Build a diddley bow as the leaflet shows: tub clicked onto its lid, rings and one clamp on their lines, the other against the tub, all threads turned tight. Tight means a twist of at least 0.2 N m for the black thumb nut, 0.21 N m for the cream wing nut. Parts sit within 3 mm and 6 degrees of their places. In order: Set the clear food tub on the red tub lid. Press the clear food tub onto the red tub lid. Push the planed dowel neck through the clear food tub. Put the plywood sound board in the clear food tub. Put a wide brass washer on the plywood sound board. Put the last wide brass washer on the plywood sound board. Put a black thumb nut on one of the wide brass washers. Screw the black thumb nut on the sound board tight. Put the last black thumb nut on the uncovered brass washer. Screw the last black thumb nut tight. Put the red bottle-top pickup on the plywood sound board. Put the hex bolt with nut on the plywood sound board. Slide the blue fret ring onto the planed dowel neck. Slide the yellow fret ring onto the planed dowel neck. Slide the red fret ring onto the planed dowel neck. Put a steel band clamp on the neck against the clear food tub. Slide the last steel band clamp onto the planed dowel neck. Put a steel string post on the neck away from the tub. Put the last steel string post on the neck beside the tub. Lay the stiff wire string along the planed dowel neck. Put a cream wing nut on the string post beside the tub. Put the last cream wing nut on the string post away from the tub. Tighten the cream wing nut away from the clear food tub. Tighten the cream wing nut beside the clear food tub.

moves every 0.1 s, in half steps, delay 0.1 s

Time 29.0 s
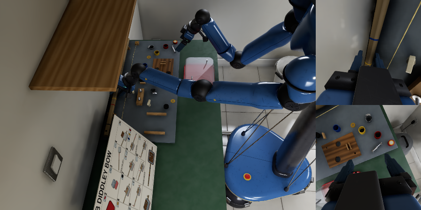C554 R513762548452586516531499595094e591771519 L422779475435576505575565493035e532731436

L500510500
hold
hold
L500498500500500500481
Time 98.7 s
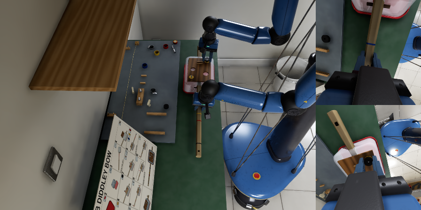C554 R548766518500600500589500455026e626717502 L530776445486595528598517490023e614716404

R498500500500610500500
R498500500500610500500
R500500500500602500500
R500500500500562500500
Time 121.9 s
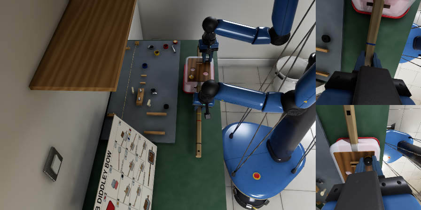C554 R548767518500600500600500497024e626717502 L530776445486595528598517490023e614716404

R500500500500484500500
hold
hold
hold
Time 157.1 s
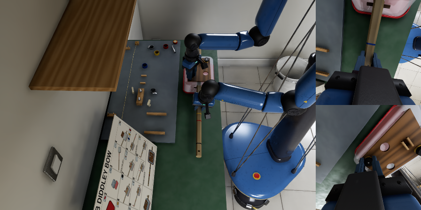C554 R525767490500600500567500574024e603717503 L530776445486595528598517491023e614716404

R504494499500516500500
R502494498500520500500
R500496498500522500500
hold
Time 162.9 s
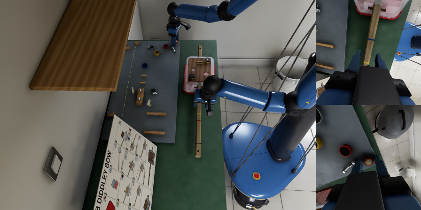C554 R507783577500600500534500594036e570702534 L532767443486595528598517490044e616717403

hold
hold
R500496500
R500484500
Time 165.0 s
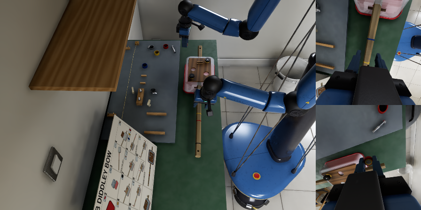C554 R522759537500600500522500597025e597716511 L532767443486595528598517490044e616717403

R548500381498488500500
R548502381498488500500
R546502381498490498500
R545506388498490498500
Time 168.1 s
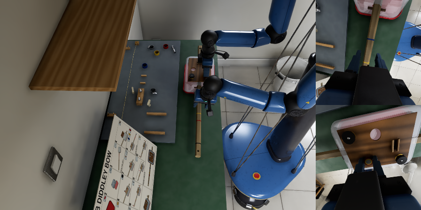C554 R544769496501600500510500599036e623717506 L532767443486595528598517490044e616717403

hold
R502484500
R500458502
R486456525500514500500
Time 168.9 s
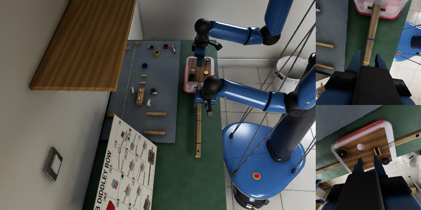C554 R534761512501600499541500591033e612718505 L532767442486595528598517491044e616717403

R435500603502556502500
R435500603502554502500
R437500603502554500496
R437498603500556500500
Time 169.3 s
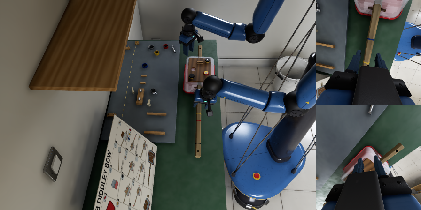C554 R522761532501600499571500571029e599717509 L532767443486595528598517491044e616717403

R435500603500556500500
R439512599502552502500
R443532590502548502500
R458550565502536500500
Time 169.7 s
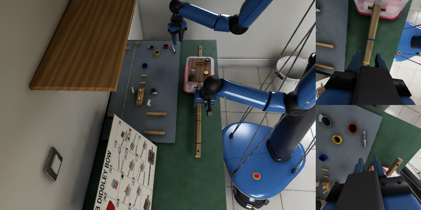C554 R507764556500600499595500533029e579709522 L532767443486595528598517491044e616717403

R477560536502520500500
R492548513502508502500
hold
R500502498
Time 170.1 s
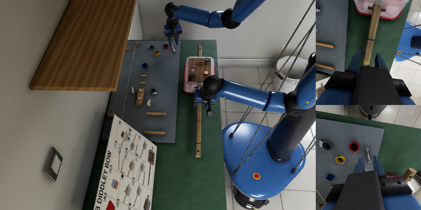C554 R504774562500600500597500523029e574707525 L532767443486595528598517490044e616717403

hold
R500500498500500500496
R500512500
R498532500500498500495
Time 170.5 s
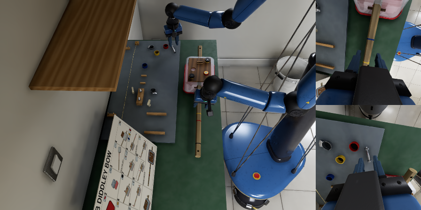C554 R504775561500600500597500523027e574707525 L532767443486595528598517491044e616717403

R498538500
R500530500
R500524500
R500520500
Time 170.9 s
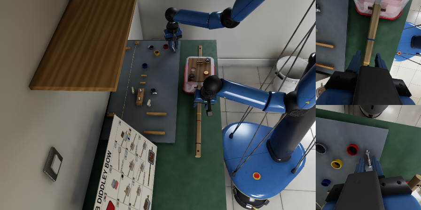C554 R504781561501600500597500524024e573706526 L532767443486595528598517490044e616717403

R500514500
hold
hold
R500498500500500502482
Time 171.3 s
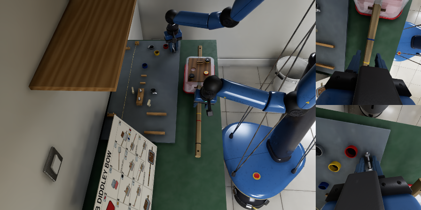C554 R504784561500600500597500524024e572706526 L532767443486595528598517490044e616717403

hold
hold
hold
hold
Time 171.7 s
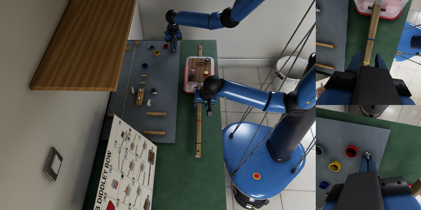C554 R504784561500600500597501524007e573706526 L532767443486595528598517490044e616717403

hold
R500496500
R500484500
R500472500
R502466500
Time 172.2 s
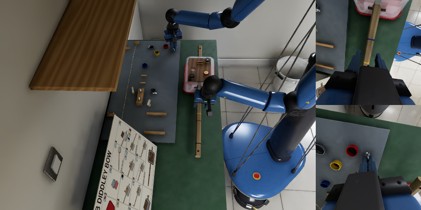C554 R504781562500600500597500524007e574706525 L532767443486595528598517490044e616717403

R502468500
R500482500
R500494500
hold
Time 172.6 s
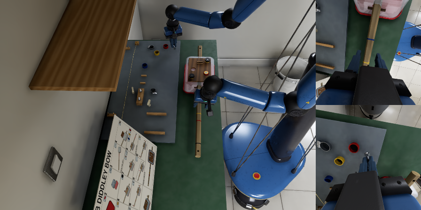C554 R504776561500600500597500524007e574707525 L532767443486595528598517490044e616717403

hold
R503470495500496498500
R510440486500488500500
R527432463500472500500
R547440438500456500500
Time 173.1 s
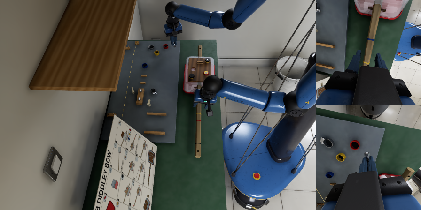C554 R505768559500600500595500531007e578709522 L531767443486595528598517490044e616717403

R562464419500442500500
R571488408500430498500
R574500403500426498500
R572502404500426500500
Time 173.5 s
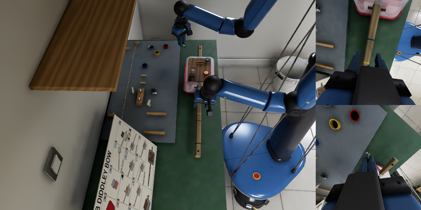C554 R517761544500600500576500565007e590715514 L532767443486595528598517490044e616717403

R572502404500428500500
R570502406500430498500
R561502422500440498500
R546502442500456498500
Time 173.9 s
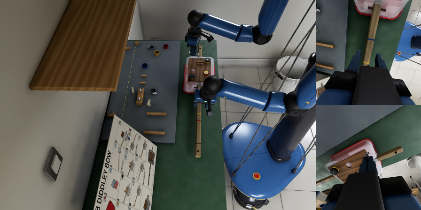C554 R532762523500600501531499595007e609718506 L532767443486595528598517490044e616717403

R524502470498476500500
R507502491498492500500
hold
hold
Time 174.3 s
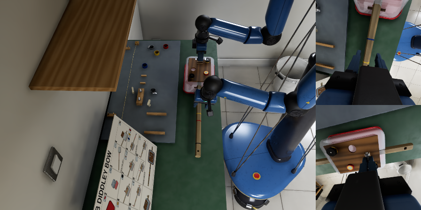C554 R538762515500600501510499599007e617718504 L532767443486595528598517490044e616717403

R500510500
R500520498498502498500
R500518498
R500512500500500500500
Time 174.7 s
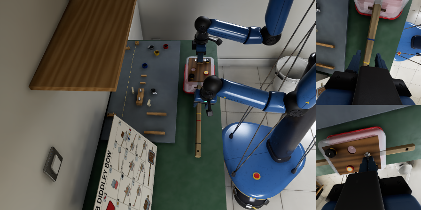C554 R538765515500600499511500599007e616718505 L532767443486595528598517491044e616717403

R500510500
R500510500
hold
hold
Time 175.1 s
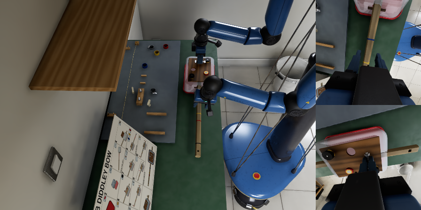C554 R538767515500600500511500599007e617718504 L532767443486595528598517490044e616717403

R500500500500500500510
hold
hold
hold
hold
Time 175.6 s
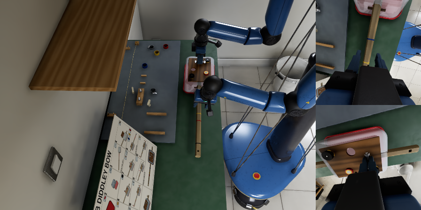C554 R538767515500600500511500599014e617718504 L532767443486595528598517491044e616717403

hold
R500496500
R496474501500500502500
R482456503501500506505
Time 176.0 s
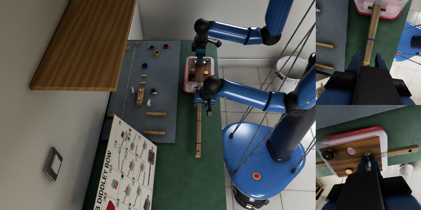C554 R538766515500600500511500599017e617718504 L532767443486595528598517490044e616717403

R443474511503500518500
R402502520502500528511
R380516523503498534500
R372520524504498538513
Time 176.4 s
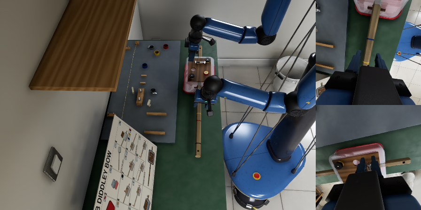C554 R523762518485599501511500599026e611718505 L532767442486595528598517491044e616717403

R368522525504500540500
R368520525505500542505
R372518524505498542500
R372516524505498542506
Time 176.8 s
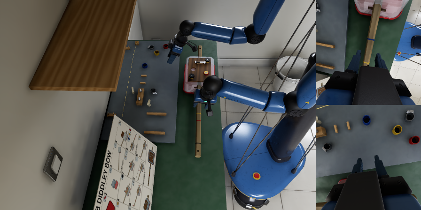C554 R490768524453588504509500600037e597716508 L532767443486595528598517491044e616717403

R373516526502500540500
R376516526504500538500
R394514521503500534500
R421510514502500528500
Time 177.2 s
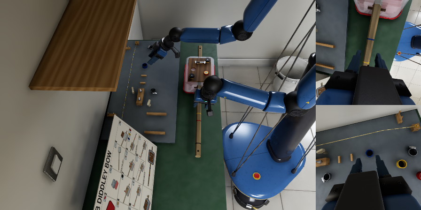C554 R466771529433574506509500600043e585713510 L532767443486595528598517491044e616717403

R459504509502500516500
R488500502501500506503
hold
hold
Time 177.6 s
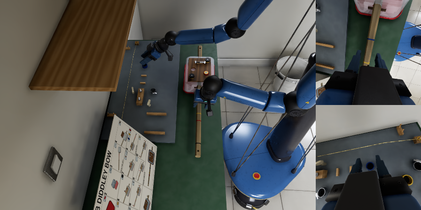C554 R458772530426567507509500600044e577710512 L532767443486595528598517490044e616717403

R502500500
hold
hold
hold
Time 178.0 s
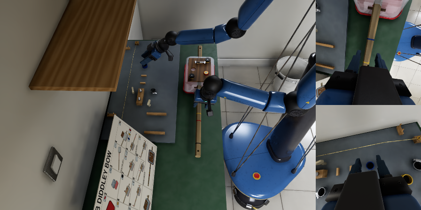C554 R459772530426567507509500600046e578710512 L532767443486595528598517491044e616717403

hold
R500518500500498500496
R500536500
R500536500
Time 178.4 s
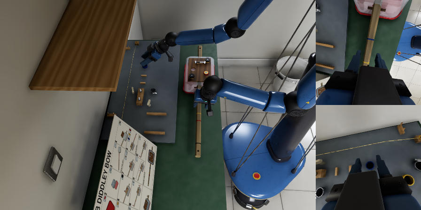C554 R459776530426567506508500600046e576710512 L532767443486595528598517491044e616717403

R498528500
R500522500
R502518500
R502510500
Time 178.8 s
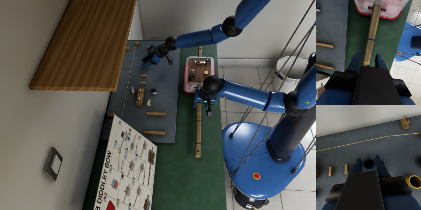C554 R458781530426567506508500600042e573708513 L532767443486595528598517490044e616717403

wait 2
R500498500500500500482
hold
R500500500
hold
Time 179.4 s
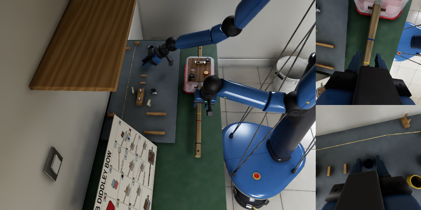C554 R458782530426567506508500600042e573708513 L532767443486595528598517490044e616717403

hold
hold
R500496500
R500484500500500500494
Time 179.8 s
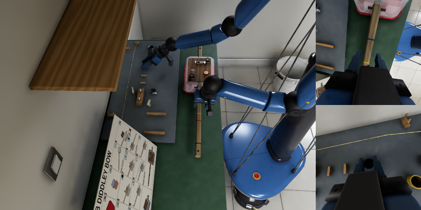C554 R458781530426567506508500600029e573708513 L532767443486595528598517490044e616717403

R500472500
R500466500
R502468500
R502480500
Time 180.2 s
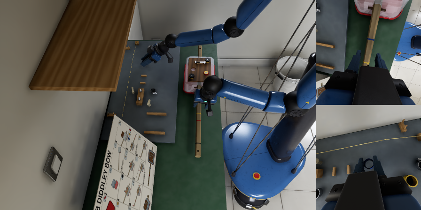C554 R458775530426567506508500600029e576710512 L532767443486595528598517490044e616717403

R500494500
hold
hold
R504468489496502499500 L505500495
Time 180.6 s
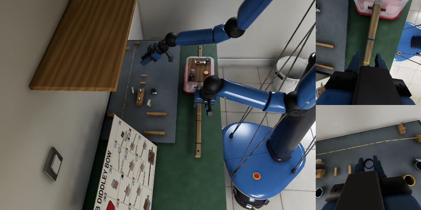C554 R458774530426567506508500600029e577710512 L532767443486595528598517490044e616717403

R510436474491504497500 L513500490
R522426446483508493500 L518498487
R534432418474512488500 L520498483
R544460396465518485500 L523500480
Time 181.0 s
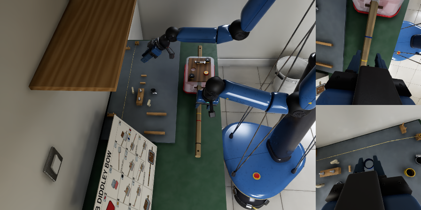C554 R463760519430572501515512598029e583713509 L535767440486595528598517490044e620717402

R550490381461520482500 L525500478
R551504375458522480500 L529500477
R549504373458522478500 L530500475
R551504373458520478500 L532500473
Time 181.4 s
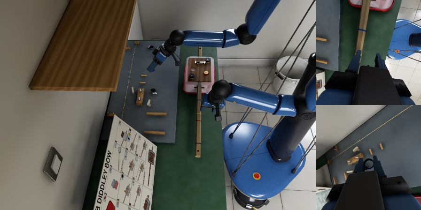C554 R474759492440580489534537586029e589715503 L541767435486595528598517491044e627718399

R551502373458522478500 L532500473
R553502372458522478500 L532500473
R552502370458522478500 L532500473
R550502371460522476500 L532500475
